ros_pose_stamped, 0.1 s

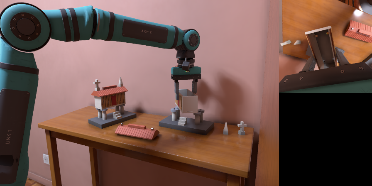R 699 257 156, 0 0 -100, -100 6 0, 58. Camera 448 -567 349, 7 98 -20, 100 -8 -4
pose: {position: {x: 0.6994, y: 0.2574, z: 0.1561}, orientation: {x: 0.685, y: -0.729, z: 0.000, w: 0.001}}
gripper: {position: 0.0578}

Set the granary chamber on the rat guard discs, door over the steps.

pose: {position: {x: 0.7084, y: 0.2783, z: 0.1565}, orientation: {x: 0.799, y: -0.602, z: 0.000, w: 0.002}}
gripper: {position: 0.0518}
